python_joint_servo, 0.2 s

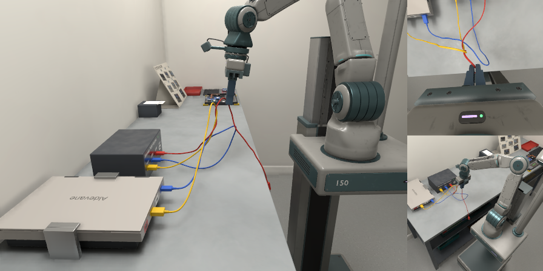R joints -1 -24 -77 124 -30 58 31, 47 -372 232, 0 -14 -99, -100 4 0, 3. Torso joints 532. Base. Camera 841 -433 398, -94 -2 -33, -1 100 -3
arm.servo_j([-0.010, -0.419, -1.342, 2.157, -0.529, 1.006, 0.542])
arm.gripper.move(0.003)
torso.move(0.532)
base.move(0.000, 0.000, 0.000)

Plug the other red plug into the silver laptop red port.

arm.servo_j([-0.022, -0.421, -1.356, 2.093, -0.530, 1.026, 0.515])
arm.gripper.move(0.000)
